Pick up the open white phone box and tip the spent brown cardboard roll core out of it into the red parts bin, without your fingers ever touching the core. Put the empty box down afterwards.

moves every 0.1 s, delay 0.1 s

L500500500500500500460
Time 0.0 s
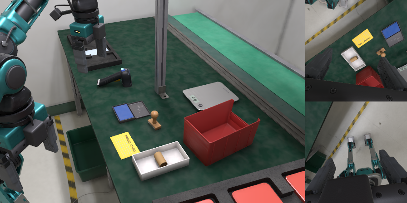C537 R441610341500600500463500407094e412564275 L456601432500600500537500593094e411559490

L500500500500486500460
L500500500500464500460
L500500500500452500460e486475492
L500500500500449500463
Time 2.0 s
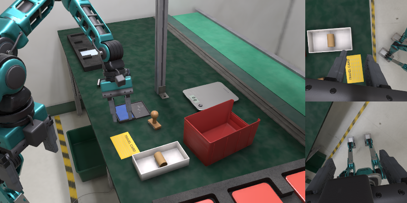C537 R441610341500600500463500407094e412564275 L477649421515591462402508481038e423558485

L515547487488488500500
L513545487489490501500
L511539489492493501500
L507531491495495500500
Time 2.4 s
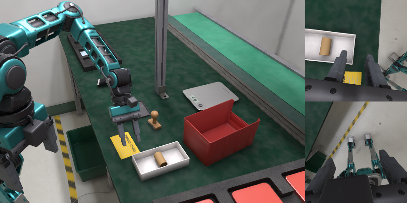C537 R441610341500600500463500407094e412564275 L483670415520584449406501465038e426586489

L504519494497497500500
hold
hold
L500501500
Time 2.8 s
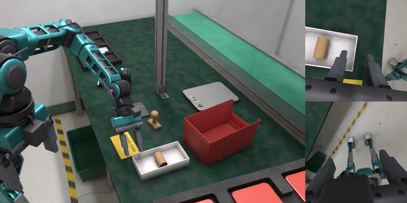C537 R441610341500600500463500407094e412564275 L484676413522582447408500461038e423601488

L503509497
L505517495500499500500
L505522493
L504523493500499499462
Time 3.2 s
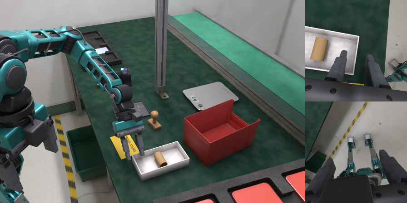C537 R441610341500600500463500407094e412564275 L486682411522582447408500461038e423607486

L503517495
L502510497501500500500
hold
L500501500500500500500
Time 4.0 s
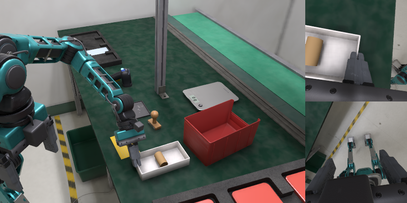C537 R441610341500600500463500407094e412564275 L487688409523582448408500460001e423616483

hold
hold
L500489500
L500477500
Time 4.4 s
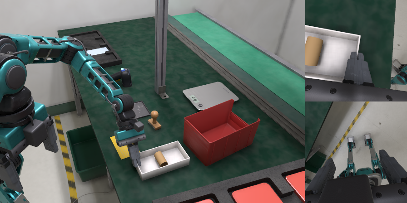C537 R441610341500600500463500407094e412564275 L487688409523582448408500460001e423616483

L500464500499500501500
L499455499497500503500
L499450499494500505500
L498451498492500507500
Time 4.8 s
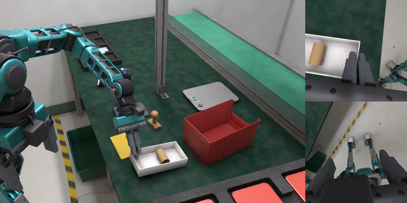C537 R441610341500600500463500407094e412564275 L487670409521581445408496460004e424605487

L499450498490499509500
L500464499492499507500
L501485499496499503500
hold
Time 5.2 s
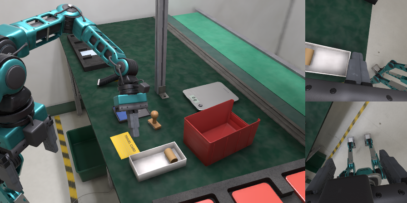C537 R441610341500600500463500407094e412564275 L486653408514576436410482460000e426588489

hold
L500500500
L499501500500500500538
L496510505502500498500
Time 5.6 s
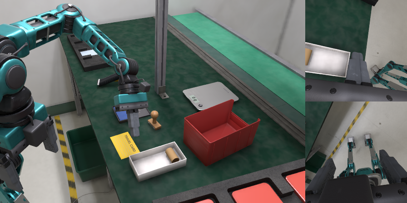C537 R441610341500600500463500407094e412564275 L486653408514575436410482459000e426588489

L492522510505501496500
L490536510507501494500
L491547508507501493500
L495544504506501494500
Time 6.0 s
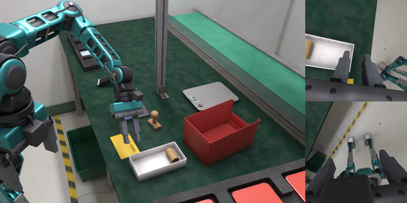C537 R441610341500600500463500407094e412564275 L483665412518579442409491460031e426586489

L500532500506501495500
L502517498
L501506499502500499500
L500501500
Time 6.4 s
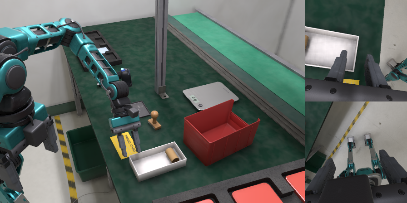C537 R441610341500600500463500407094e412564275 L483677412522582447408499461038e423601488

hold
hold
L501507498
L502516495500499500500
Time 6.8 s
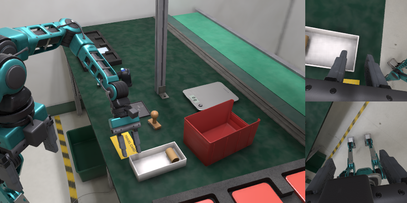C537 R441610341500600500463500407094e412564275 L483677412523582447408500461038e423601488

L503522493
L503524492500500500462
L502519493
L502511496
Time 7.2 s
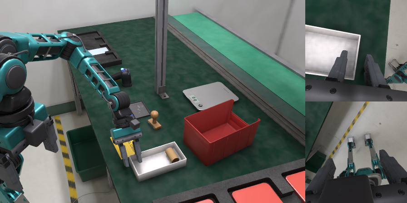C537 R441610341500600500463500407094e412564275 L484687409523582447408500460031e422613485

L501505499
hold
hold
hold
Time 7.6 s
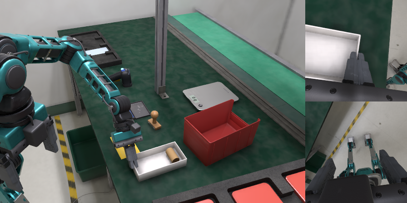C537 R441610341500600500463500407094e412564275 L484689408523582447408500460002e422616483

hold
hold
L500489500
L500477500
L499464500499500501500
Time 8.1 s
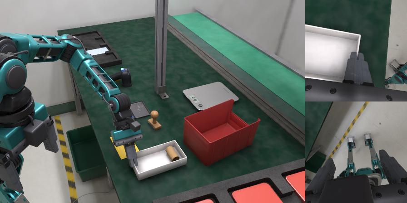C537 R442610341500600500463500407094e412564275 L484685408523582447408500460001e422615484

L499455499497500502500
L499450499494500504500
L499450498492500507500
L499450498490499509500
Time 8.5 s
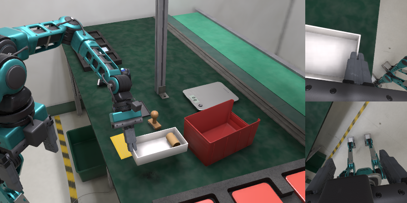C537 R441610341500600500463500407094e412564275 L484665408519580443409493460001e424599488

Re500500500 L502450498488497509500e506447500
L508453499487495509500
L515455501487493509500
L520460502487492509500
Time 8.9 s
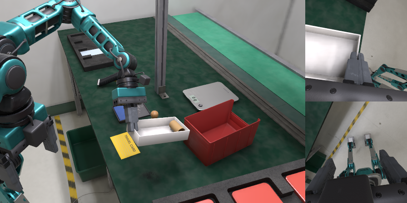C537 R441610341500600500463500407094e412564275 L486644408512570430414473457001e426579489

L526464503487491509500
L531468503487492508500
L535471505487492507500
L539475507487491507500
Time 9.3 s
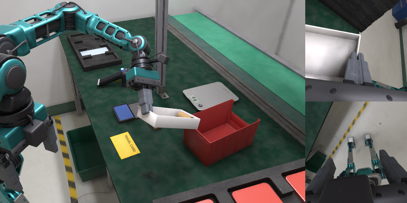C537 R441610341500600500463500407094e412564275 L498628409513557419424453455001e426586489

L542478507487491507500
L545482507487491506500
L546485509486491505500
L546486511486491505500
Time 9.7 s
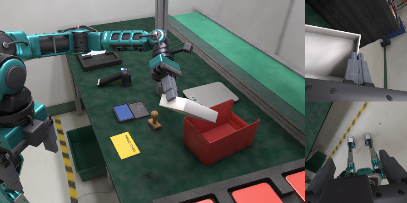C537 R441610341500600500463500407094e412564275 L517619413519541411436436457001e434606481

L545487513486491505500
L540490513488492504500
L532493511490493502500
L518496507494495501500
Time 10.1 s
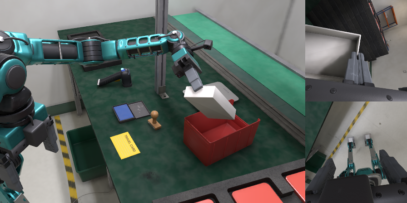C537 R442610341500600500463500407094e412564275 L535614418527524407446424464001e446610468

L506499503
hold
hold
L512498507495497500500
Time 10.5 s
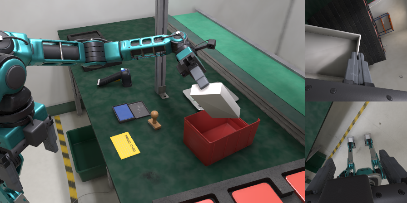C537 R441610341500600500463500407094e412564275 L539613419530521407448422465001e449610465

L524496513489494502500
L526496515487493502500
L521498515486492502500
L514499515485491502500
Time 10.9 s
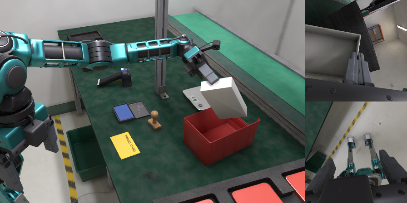C537 R442610341500600500463500407094e412564275 L548612425538507408452416474001e455608458

L509500515485491502500
L506502516485491501500
L504503516485492500500
L502503516485492500500
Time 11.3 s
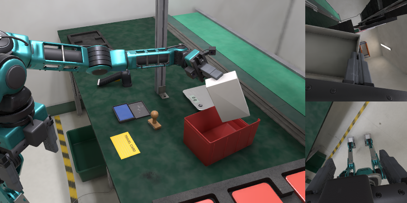C537 R441610341500600500463500407094e412564275 L551612431550487414457411489001e454612456

L501503516485491500500
L499502516485491499500
L498502516485492498500
L497502515485492497500
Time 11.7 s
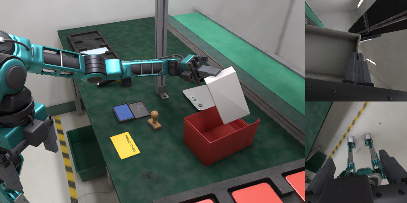C537 R441610341500600500463500407094e412564275 L551613439560468427456410504001e449620457

L496503515485491497500
L495504515485491497500
L494505515485492497500
L493507513486493496500
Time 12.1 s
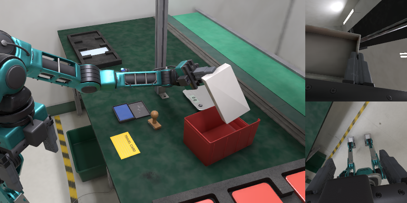C537 R441610341500600500463500407094e412564275 L550615445567450445451415518001e444629455

L493507510489493496500
L496504506493496498500
hold
hold
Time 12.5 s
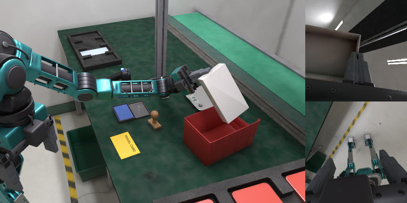C537 R441610341500600500463500407094e412564275 L547617449569441458446420526001e440635451

hold
hold
hold
L503496495505503502500
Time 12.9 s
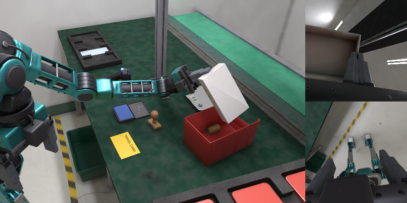C537 R441610341500600500463500407094e412564275 L547617449569441458446420526001e441635451

L506493490511506503500
L507492487514508504500
L507494485515509504500
L506495483516509503500
